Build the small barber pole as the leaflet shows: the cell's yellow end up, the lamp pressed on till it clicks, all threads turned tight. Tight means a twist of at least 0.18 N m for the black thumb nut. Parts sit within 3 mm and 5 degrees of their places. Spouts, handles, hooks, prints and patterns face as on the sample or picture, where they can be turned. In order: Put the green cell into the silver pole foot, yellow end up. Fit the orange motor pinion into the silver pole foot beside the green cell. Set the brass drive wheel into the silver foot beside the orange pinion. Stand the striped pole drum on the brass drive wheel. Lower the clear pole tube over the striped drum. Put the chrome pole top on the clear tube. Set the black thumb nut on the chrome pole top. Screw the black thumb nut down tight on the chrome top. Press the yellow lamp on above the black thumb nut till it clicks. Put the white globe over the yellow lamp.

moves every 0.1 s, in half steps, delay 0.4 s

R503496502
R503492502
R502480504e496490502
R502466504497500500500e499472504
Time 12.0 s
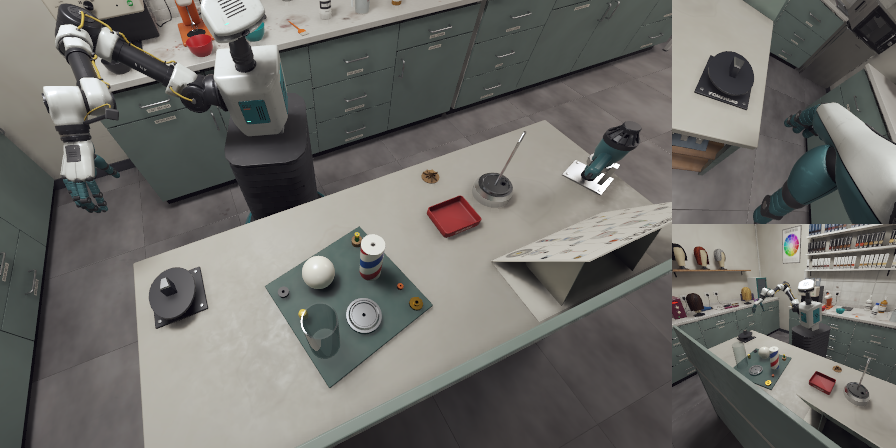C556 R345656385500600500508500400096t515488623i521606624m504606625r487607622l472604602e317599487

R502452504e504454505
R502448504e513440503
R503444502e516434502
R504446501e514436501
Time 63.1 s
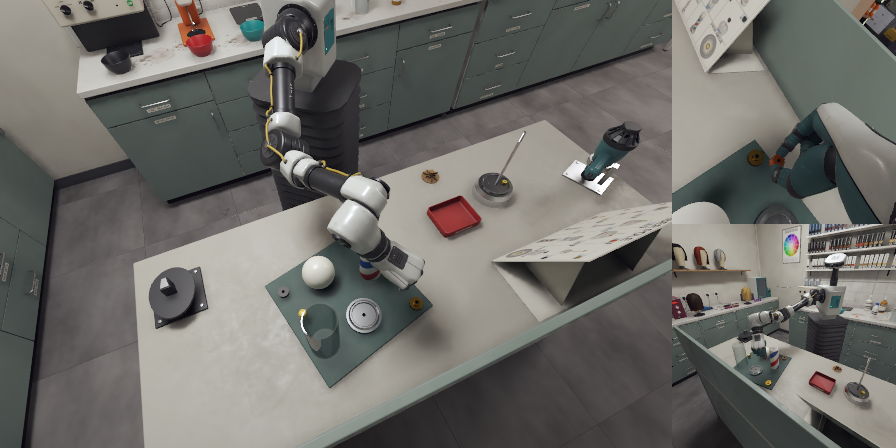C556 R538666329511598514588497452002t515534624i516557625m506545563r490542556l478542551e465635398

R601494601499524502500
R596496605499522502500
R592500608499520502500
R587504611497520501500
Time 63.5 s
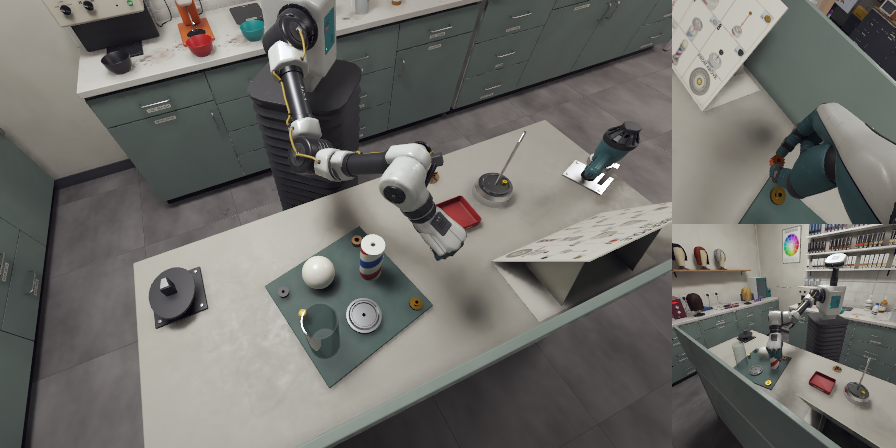C556 R560660344513599510576497435002t515534624i516557625m506545563r490542556l478542551e480645404

R585506612497518501500
R583508616500518500500
R581512617500518500500
R576518617500518500500
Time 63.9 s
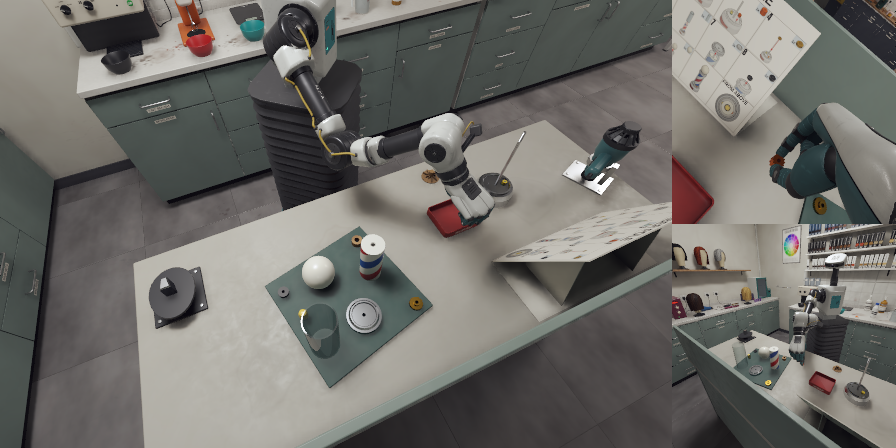C556 R580661365514599508565497424002t515534624i516557625m506545563r490542556l478542551e501655419

R574522619500518500500
R570530617500520500500
R564542615499522497500
R554562603499524497500
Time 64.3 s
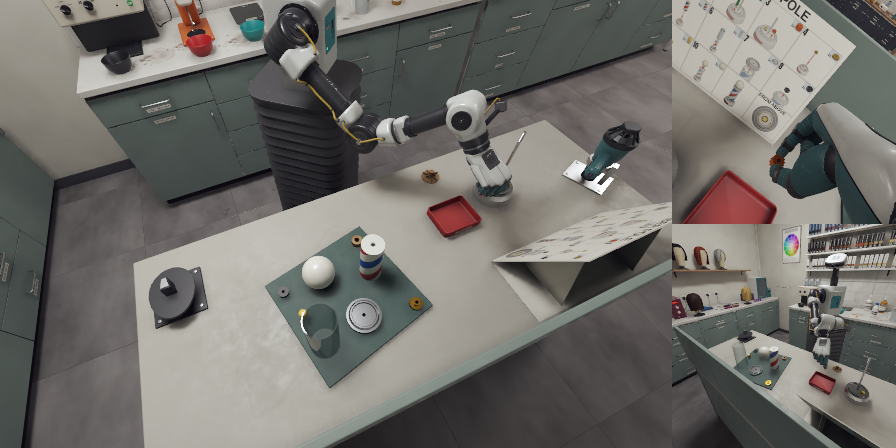C556 R597663388515599506555497416002t515534624i516557625m506545563r490542556l478542551e518658440

R542580583501524498500
R525584554501522498500
R511574528501516498500
R502550511500510500500
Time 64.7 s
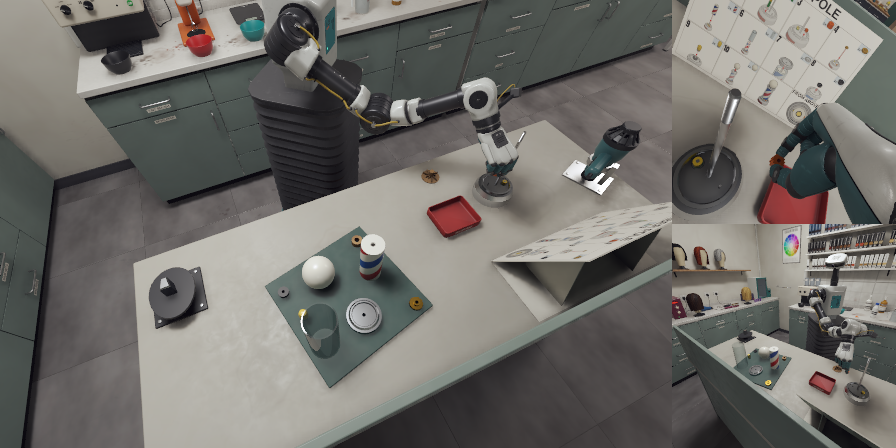C556 R612671411516599504542496409002t515534624i516557625m506545563r490542556l478542551e527657462

R499522504
hold
hold
hold
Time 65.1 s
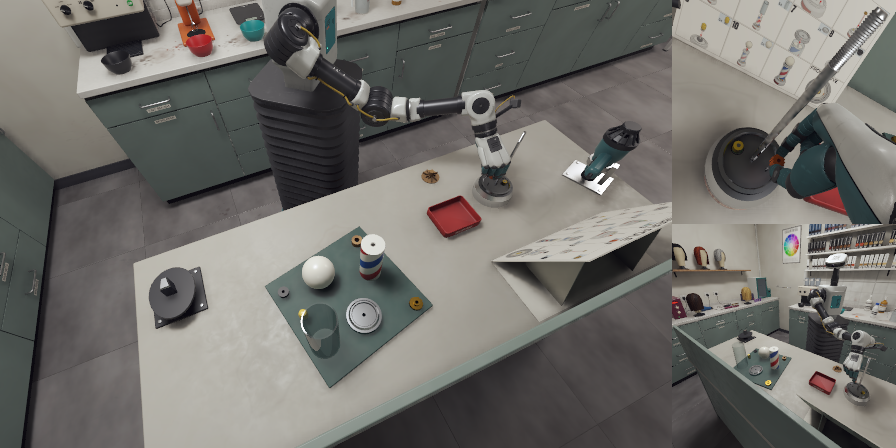C556 R617687421517599502529497404002t515534624i516557625m506545563r490542556l478542551e528658472

hold
hold
R498496499
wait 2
Rt503516495i502486495r500501500
hold
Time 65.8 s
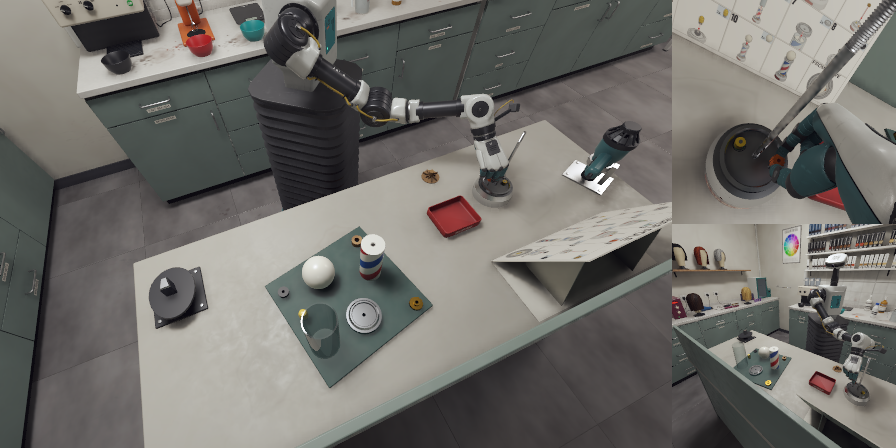C556 R616689421517599502528497404002t515534624i516557625m506545563r490542556l478542551e528659472

hold
R499500502
R499504504i503484494
R499506504
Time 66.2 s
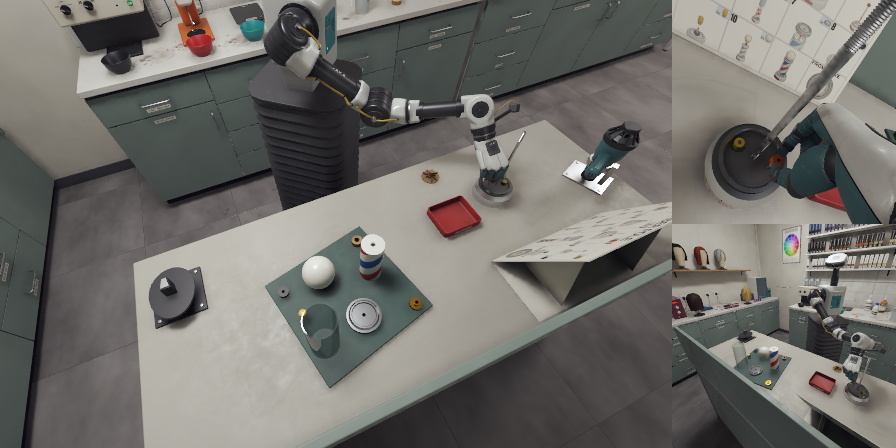C556 R616689420517599502528497404002t516534624i516558625m506545563r490542556l478542551e528659472

R499508504
R499508504
R499508504
R499506502
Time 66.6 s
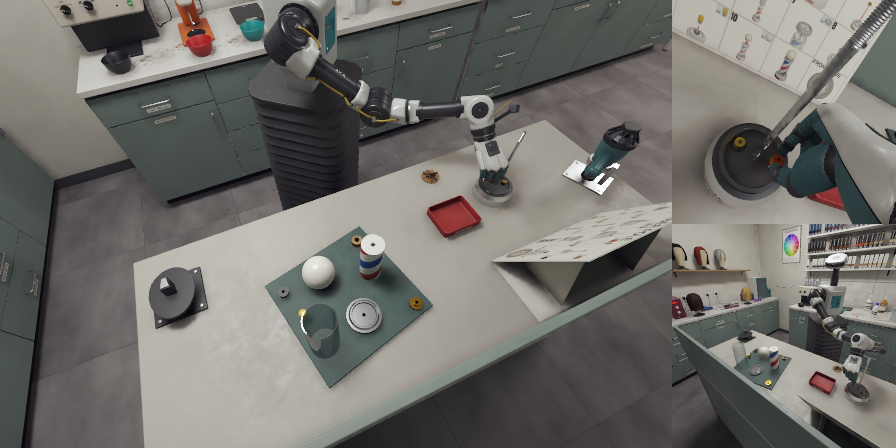C556 R616690420517599502528497404002t516535624i516558625m506545563r490542556l478542551e527659472

R499506502
R499506502
hold
R499496502
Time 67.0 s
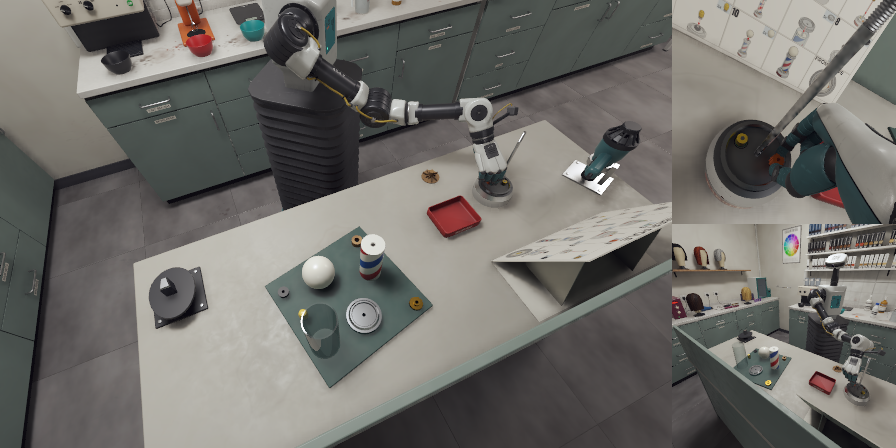C556 R616692421517599502528497404002t516535624i516558625m506545563r490542556l478542551e527659472

hold
hold
hold
hold
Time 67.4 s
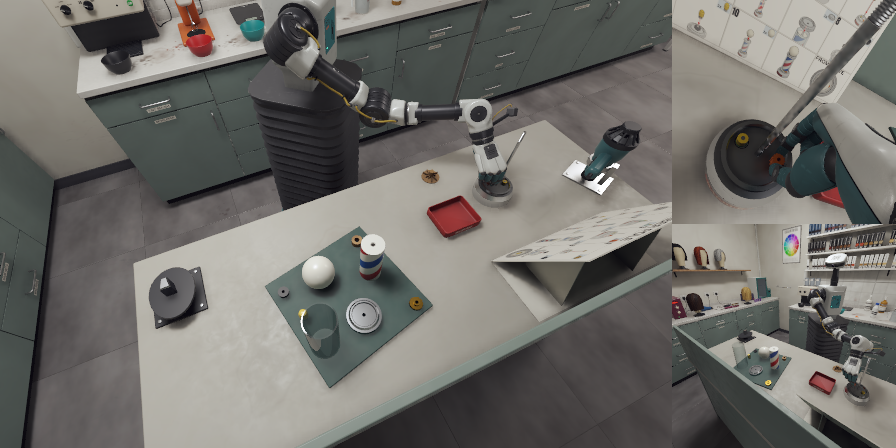C556 R617693420517599501528496404002t516535624i516558625m506545563r490542556l478542551e527659472

hold
R499498504t502520492i503479491
R497504503t503528487i505472486
R497508503t504528487i502472485
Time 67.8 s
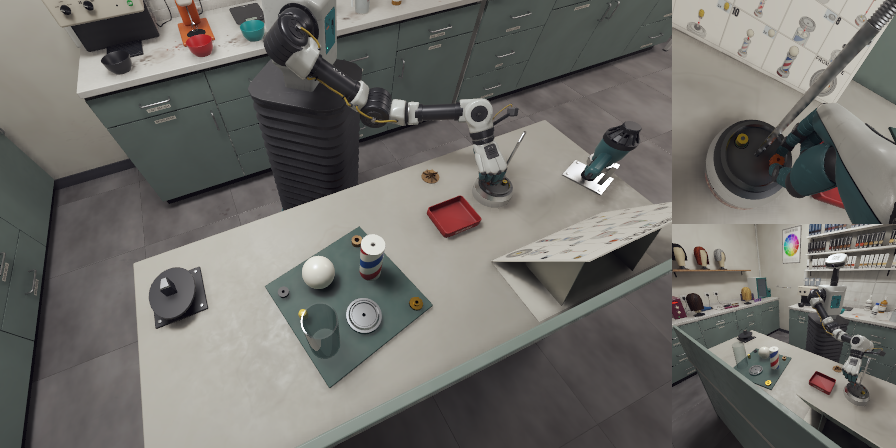C556 R617692420517599502528497404002t516535624i516558625m506545563r490542556l478542551e527659472

R497512503t508528488i500471485
R497514503i504471485
R494518504
R494522504
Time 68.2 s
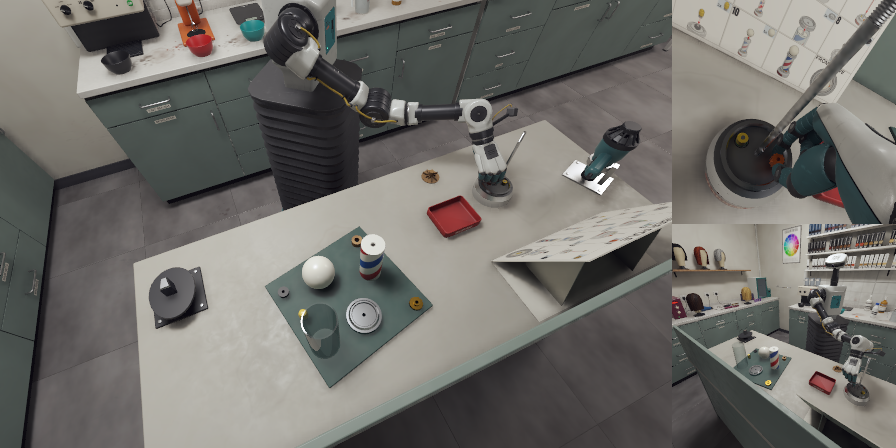C556 R617693420517599502528497404000t512536623i520557625m506545563r490542556l478542551e527660472

R494526504t508529487i506472486
R497524503
R498524506
R498524506t503529487
